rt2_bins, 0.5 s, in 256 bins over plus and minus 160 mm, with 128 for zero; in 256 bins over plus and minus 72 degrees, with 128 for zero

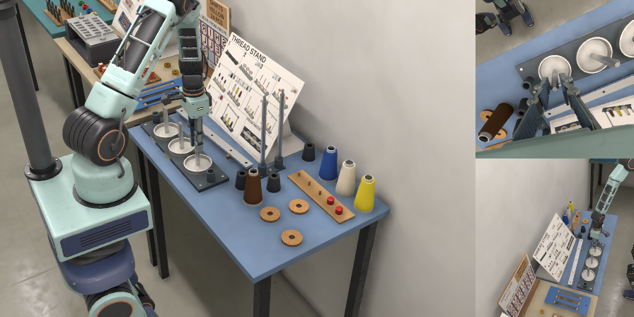R 389 277 107, 0 -1 -100, 7 100 -1, 24. Base. Camera -187 -1024 1151, 38 69 -62, 87 -49 0

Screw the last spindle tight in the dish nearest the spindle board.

0 128 127 127 128 128 213 255 128 128 128
